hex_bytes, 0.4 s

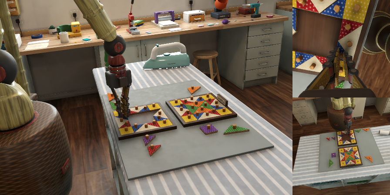R -135 551 1072, 0 100 0, -87 0 -49, 8. Base. Camera 597, -3 42 91, 100 7 0

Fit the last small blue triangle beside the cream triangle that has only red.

7FB7FE802800800800D24800800800
